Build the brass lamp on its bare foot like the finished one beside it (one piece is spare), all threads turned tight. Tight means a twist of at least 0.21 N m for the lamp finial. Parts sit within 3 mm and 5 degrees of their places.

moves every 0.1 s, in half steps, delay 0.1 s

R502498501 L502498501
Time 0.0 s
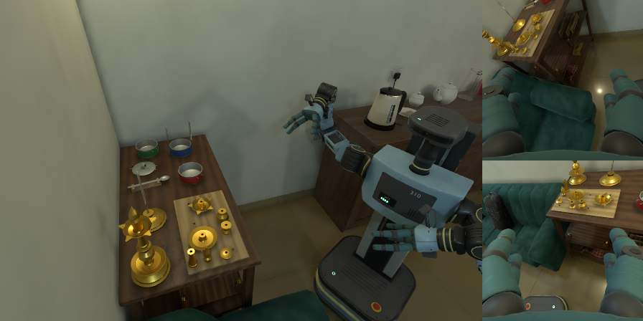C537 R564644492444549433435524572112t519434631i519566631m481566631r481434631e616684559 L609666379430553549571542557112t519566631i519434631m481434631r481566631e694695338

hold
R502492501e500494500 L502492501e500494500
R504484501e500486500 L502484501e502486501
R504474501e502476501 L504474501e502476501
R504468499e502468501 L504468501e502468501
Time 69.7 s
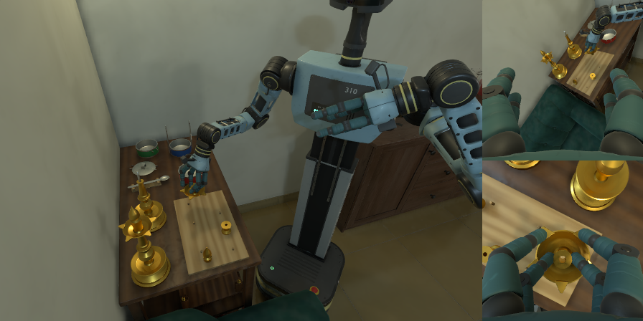C537 R454680449467588466429500570037t519473631i519527631m481518633r481482633e521646527 L549574383419553527552542574112t519566631i519434631m481434631r481566631e642603368

R453388496501506498500e426490468
R449382495501506498500e418484463
R446382496500506500500
R442384497502506501500
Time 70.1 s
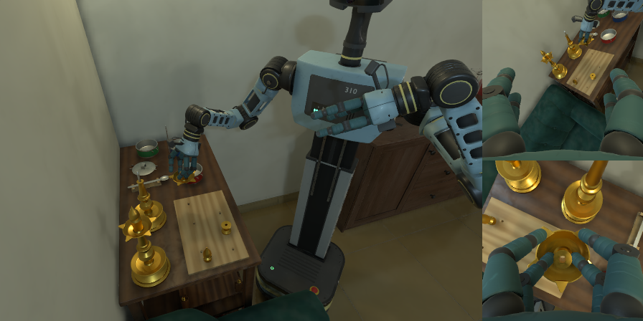C537 R445661448466588467431500572037t519473631i519527631m481518633r481482633e508644522 L548574383419553527552542574112t519566631i519434631m481434631r481566631e643603368

R436390495
R428408494503506499500
R425428495
R436454495500504500500
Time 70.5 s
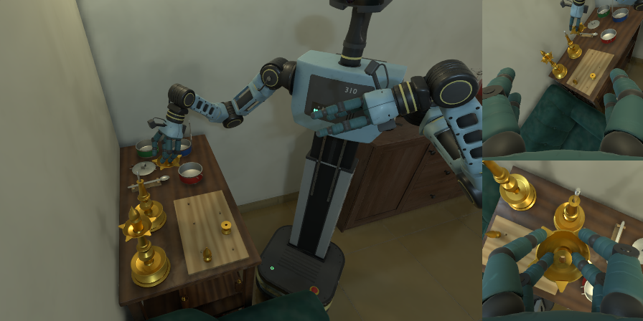C537 R431642447466589470434500575037t519473631i519527631m481518633r481482633e490636512 L548574383419553527552542574112t519566631i519434631m481434631r481566631e643603368

R454476497
R477490498
hold
hold
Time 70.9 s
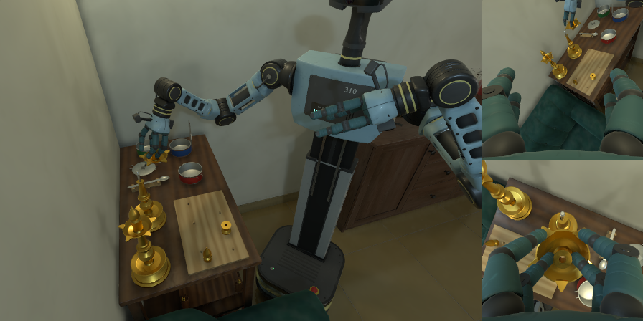C537 R424639446466589470434500575037t519473631i519527631m481518633r481482633e486633510 L548574383419553527552542574112t519566631i519434631m481434631r481566631e643603368

hold
hold
hold
hold
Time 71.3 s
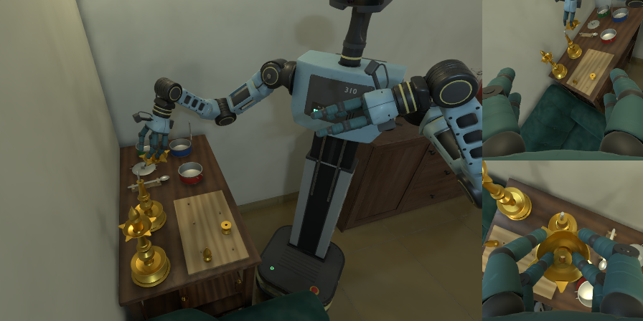C537 R425639446466589470434500575037t519473631i519527631m481518633r481482633e486633510 L548574383419553527552542574112t519566631i519434631m481434631r481566631e643603368

R506496502
R506496500
hold
hold
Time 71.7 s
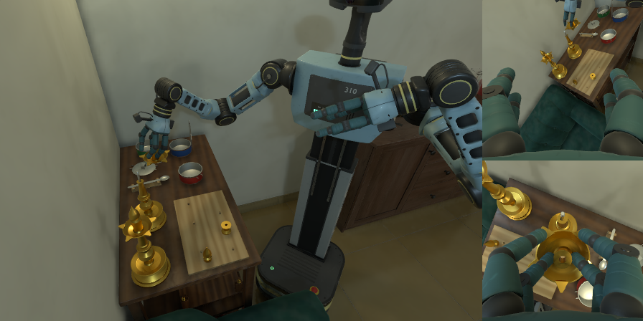C537 R425639446466589470434500575037t519473631i519527631m481518633r481482633e486633510 L548574383419553527552542574112t519566631i519434631m481434631r481566631e643603368

hold
Re495492509
Re485474531
Re477450555
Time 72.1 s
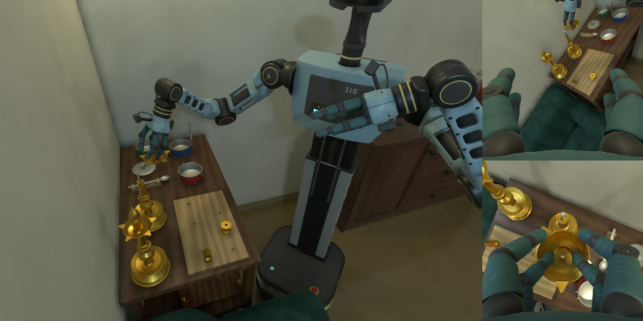C537 R425639446466589470434500575037t519473631i519527631m481518633r481482633e486633511 L548574383419553527552542574112t519566631i519434631m481434631r481566631e643603368

Re471430566
R505496504e471416566
Re473410560
Re476408551
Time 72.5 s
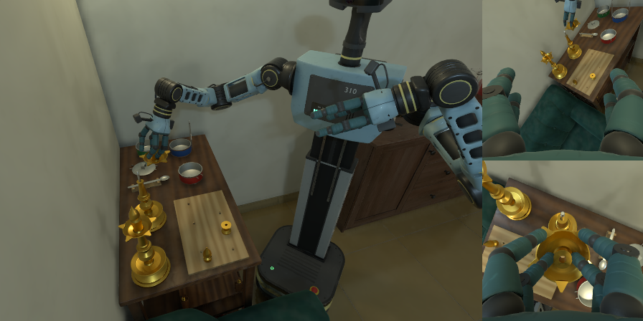C537 R425639446465589470434500575037t519473631i519527631m481518633r481482633e482622521 L548574383419553527552542574112t519566631i519434631m481434631r481566631e643603368

Re483432530
hold
hold
hold
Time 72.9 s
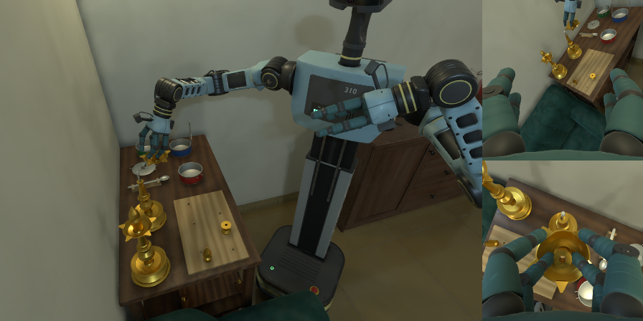C537 R425639446465589470434500575037t519473631i519527631m481518633r481482633e479610528 L548574383419553527552542574112t519566631i519434631m481434631r481566631e643603368

R496496492
R486498485
R472498471501500498500
R458498462
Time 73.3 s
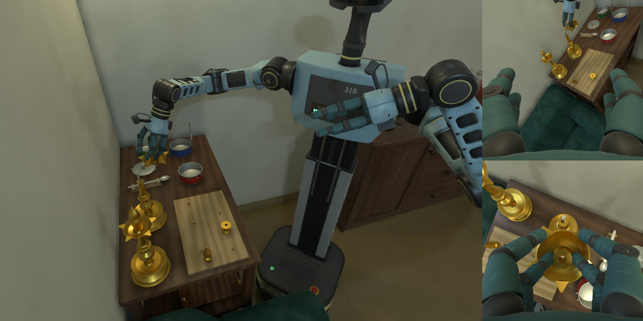C537 R423639444466589470434500575037t519473631i519527631m481518633r481482633e477608527 L548574383419553527552542574112t519566631i519434631m481434631r481566631e643603368

R446496460
R445496462
R457500466
R474506472
